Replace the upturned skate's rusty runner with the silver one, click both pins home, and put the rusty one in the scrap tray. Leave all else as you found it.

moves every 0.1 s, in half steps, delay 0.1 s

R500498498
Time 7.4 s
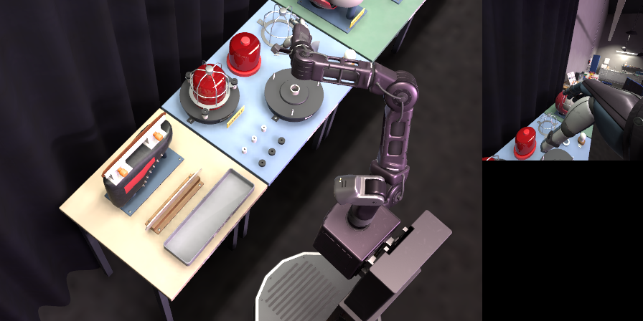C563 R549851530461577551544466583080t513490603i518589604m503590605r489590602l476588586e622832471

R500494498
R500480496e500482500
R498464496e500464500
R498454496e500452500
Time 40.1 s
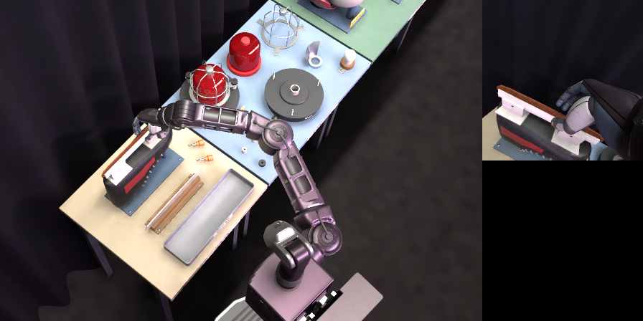C563 R444899472472593478422491562022t512522604i520556605m505557605r492534555l482533550e542871456

R467504500
R488502497502500501500
hold
R501498498
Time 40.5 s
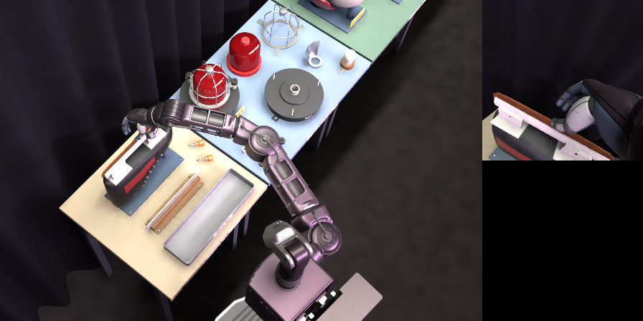C563 R438900472472594479421490561022t512522605i520557605m505557605r492534555l482533550e533872451

hold
hold
hold
hold
R502512497
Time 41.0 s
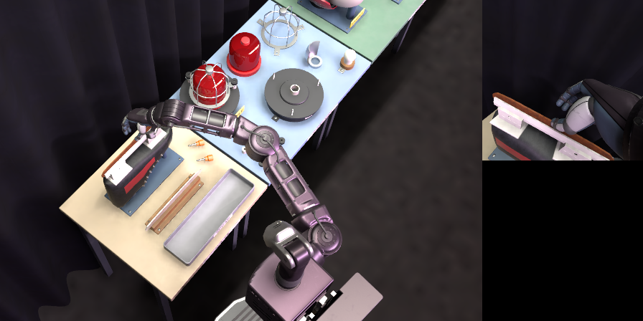C563 R437900472472594479421490561022t512522605i520557605m505557605r492534555l482533550e533872451

R500526496498500499500
R500534496
R499532497
R500528496
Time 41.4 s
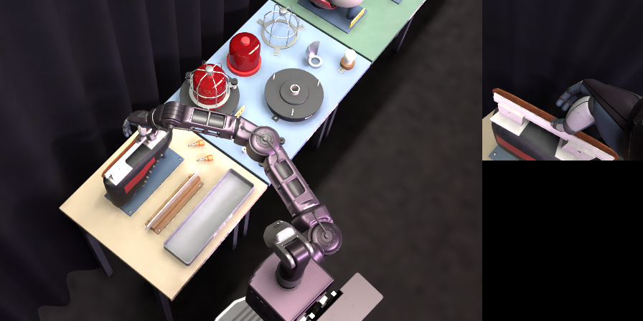C563 R438904472472594478421491561022t512522605i520557605m505557605r492534555l482533550e534874452

R500524496
R500514496
hold
hold
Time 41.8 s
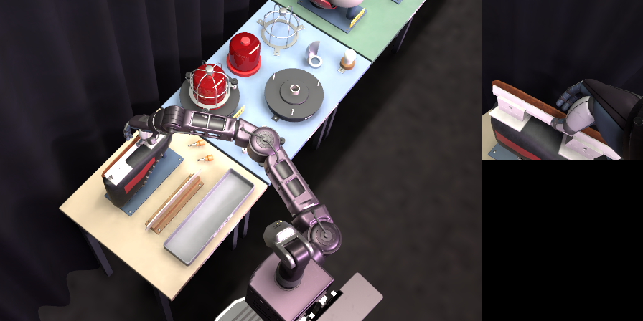C563 R438909472472594478421491561022t512522605i520557605m505557605r492534555l482533550e534877453

hold
Rt500506500i500495500m500495500
hold
R499498497i500494500m500494500
Rt500505500i500494500m500494500
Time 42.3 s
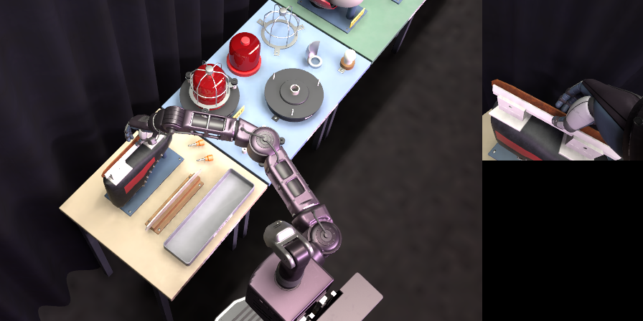C563 R438909472472594478421491561013t512527605i520553606m505553606r492534555l482533550e534877453

Rt500504500i500494500m500494500
Rt500505500i500494500m500494500
Rt500505500i500494500m500494500
Rt500505500
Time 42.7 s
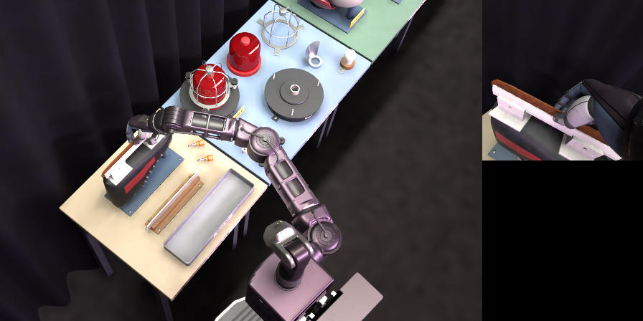C563 R438909472472594478421491561002t513531605i520546606m505546606r492534555l482533550e534877453

Rt500503499i499497499m500498499
Rt501509496i498495497m500497497r500500499l500500499
R499492497t501514494i498494497m500494496r500500497l500500498
R499478497t502514494i499493497l501500498
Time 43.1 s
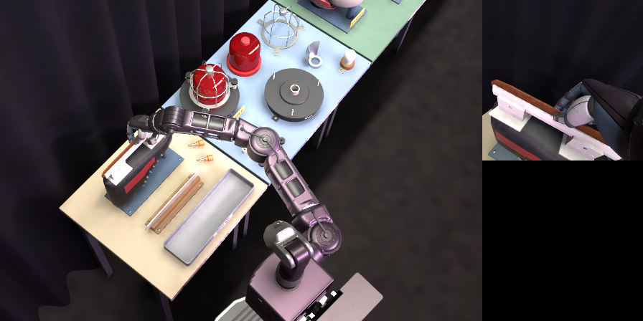C563 R438909472472594478421491561000t513532604i520544606m505544605r492534555l482533550e534877453

R500458496m499494497l501500498
R500442496i498493497r500500498l501500498
R513442487498500499500r500500498l500500498
R536454471498500496500r500500498l500500498
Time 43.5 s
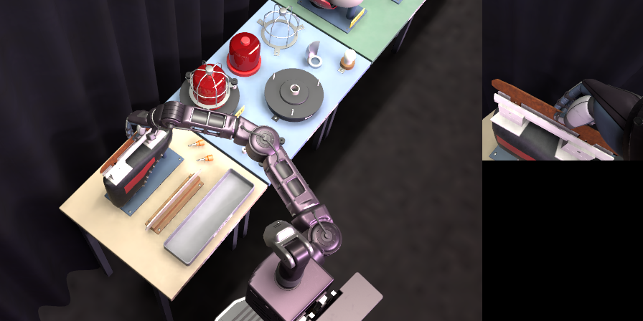C563 R438903472472594478421491561000t513533604i520544605m505544605r492534552l483533547e533874452

R564476453494500494500
R581496440492500490500r500500498l500500498
R589520436490500486500e580482527
R584538440487500482500
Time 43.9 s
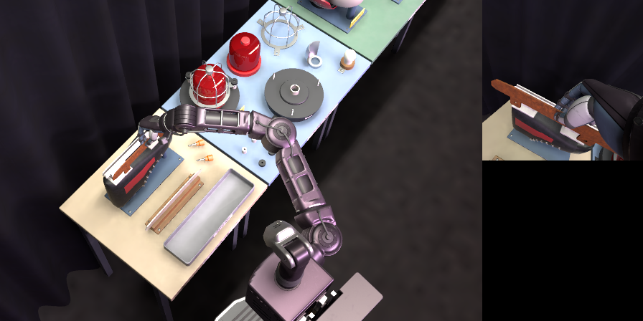C563 R448898465476594475421496561000t512533604i519544605m505544605r492534550l482533545e544868456

R581556445484500478500r500501498l500501499
R575568453482498476500
R574576459480498475500
R573580461480500475500
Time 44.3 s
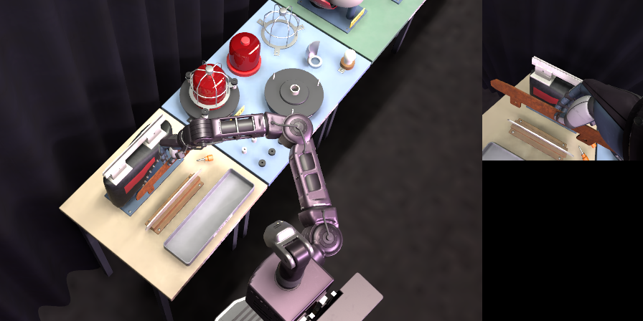C563 R466910453490593465422514560000t512533604i519544605m505544605r492535548l482534543e556869460

R573580461481500474500
R571580460481500474500r499501499l500501499
R571578460481500474500e528526508
R570576462480500475500e529522507
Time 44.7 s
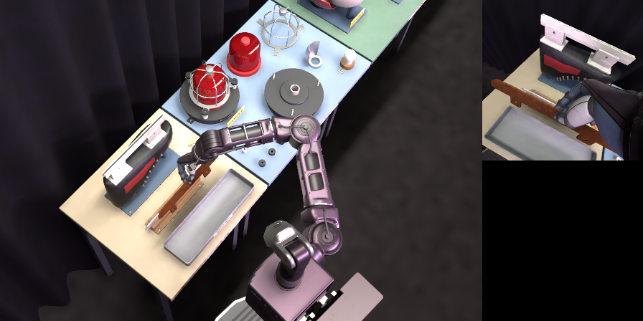C563 R481926445505588453426535557000t512533604i519544605m505544605r492535547l482535543e563875462

R570578462482500476500
R566580464482500476500
R552578471487500480500
R531574482490500486500
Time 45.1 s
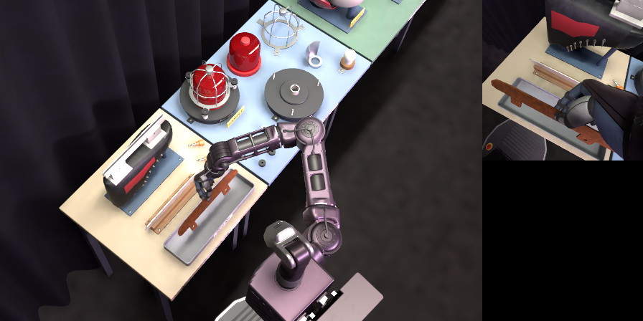C563 R495941438518580442433553552000t512533604i519544605m505544605r491535547l482535542e568880464

R513568491494500491500
R504558498496500495500
R501542498498500496500
R499520497
